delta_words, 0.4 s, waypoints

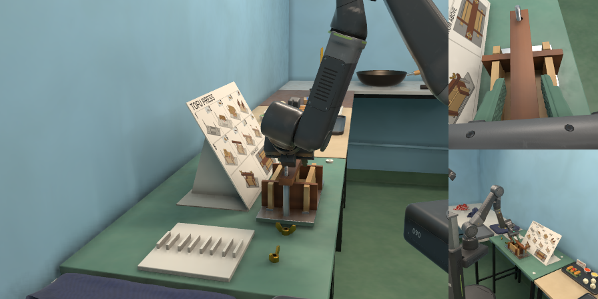R 164 328 1081, 22 60 77, 96 0 -28, 42. Base. Camera 438, -1 26 97, 100 3 0

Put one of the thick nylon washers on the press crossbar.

R left 4 up 41 near 14 tipaway 0
